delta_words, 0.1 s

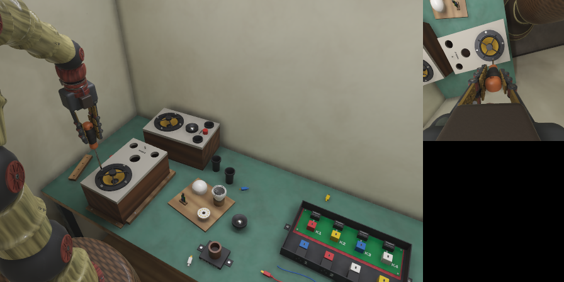R -395 652 795, -2 100 0, -67 -2 -74, 31. Base. Camera 954, 0 65 76, 100 0 0

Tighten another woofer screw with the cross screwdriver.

R right 0 ccw 30 close 30 B500500500
